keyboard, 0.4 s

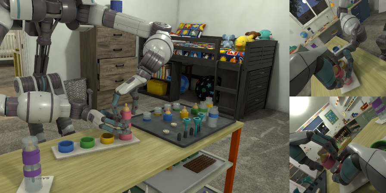R -75 434 1078, 97 25 8, 9 0 -100, 42, tips 21 26 153, 30 88 155, 6 89 154. L -69 377 1084, 1 100 2, 85 -2 53, 55, tips 21 -20 153, 30 -95 155, 5 -96 154. Base. Camera 509, 1 27 96, 100 -4 0

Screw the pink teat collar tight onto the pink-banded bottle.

R> x15 L> a2 s1 q27 x1
